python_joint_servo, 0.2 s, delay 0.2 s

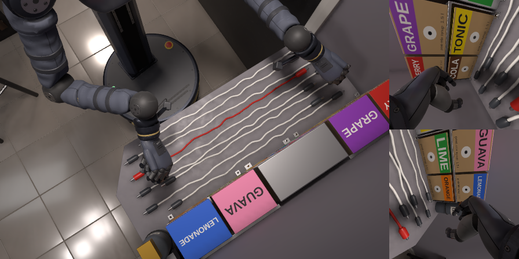R joints 10 20 -24 118 -26 -86 -1, 515 -290 165, 15 -69 -70, 99 16 6, 22, tips 15 20 124, 16 70 125, 6 43 74, -10 40 66, -21 39 60. L joints 20 17 -11 89 -18 -61 -11, 634 370 125, 19 68 -71, -98 21 -6, 21, tips 15 -20 124, 16 -70 125, 6 -43 74, -10 -40 66, -22 -39 60. Torso joints 841. Camera 637 -229 1117, -15 13 -98, 64 76 0
right.servo_j([0.166, 0.354, -0.411, 2.052, -0.458, -1.492, -0.015])
right.gripper.move(0.022)
right.move_thumb(0.015, 0.020, 0.124)
right.move_index(0.016, 0.070, 0.125)
right.move_middle(0.006, 0.043, 0.074)
right.move_ring(-0.010, 0.040, 0.066)
right.move_little(-0.021, 0.039, 0.060)
left.servo_j([0.348, 0.299, -0.191, 1.559, -0.318, -1.068, -0.190])
left.gripper.move(0.021)
left.move_thumb(0.015, -0.020, 0.124)
left.move_index(0.016, -0.070, 0.125)
left.move_middle(0.006, -0.043, 0.074)
left.move_ring(-0.010, -0.040, 0.066)
left.move_little(-0.022, -0.039, 0.060)
torso.move(0.841)

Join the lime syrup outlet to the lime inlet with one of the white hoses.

right.servo_j([0.192, 0.358, -0.439, 1.927, -0.419, -1.329, -0.007])
right.gripper.move(0.000)
right.move_thumb(0.015, 0.029, 0.123)
right.move_index(0.016, 0.064, 0.124)
right.move_middle(0.006, 0.043, 0.073)
right.move_ring(-0.010, 0.041, 0.066)
right.move_little(-0.021, 0.039, 0.058)
left.servo_j([0.369, 0.296, -0.199, 1.455, -0.318, -0.968, -0.173])
left.gripper.move(0.001)
left.move_thumb(0.015, -0.029, 0.123)
left.move_index(0.016, -0.064, 0.124)
left.move_middle(0.006, -0.044, 0.074)
left.move_ring(-0.010, -0.041, 0.066)
left.move_little(-0.021, -0.039, 0.060)
